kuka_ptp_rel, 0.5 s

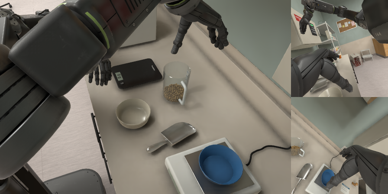R joints 152 39 -127 94 -71 69 -135, 533 -198 455, 0 0 -100, 100 0 0, 81, tips 13 -10 103, 18 89 104, 3 90 105, -11 90 102, -24 88 86. L joints 38 59 -49 130 124 -45 -33, 316 47 204, -34 -59 -74, -24 81 -53, 81, tips 13 10 103, 18 -89 104, 3 -90 105, -11 -90 102, -24 -88 86. Torso joints 818. Camera 287 -555 737, 23 64 -73, 94 -34 -1

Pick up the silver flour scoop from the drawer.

R: PTP_REL {A1 -0.06, A2 -0.02, A3 -0.01, A4 -0.08, A5 0.00, A6 -0.02, A7 -0.06}
L: PTP_REL {A1 4.90, A2 -4.25, A3 -4.48, A4 -1.60, A5 -8.22, A6 0.21, A7 6.61}
L: GRIP(65.3)
L: SET_thumb({thumb_x 0.0, thumb_y -11.5, thumb_z 1.1})
L: SET_index({index_x 0.0, index_y 12.1, index_z 1.2})
L: SET_middle({middle_x 0.0, middle_y 12.8, middle_z 0.0})
L: SET_ring({ring_x 0.0, ring_y 13.0, ring_z 0.0})
L: SET_little({little_x 0.0, little_y 9.0, little_z 4.0})
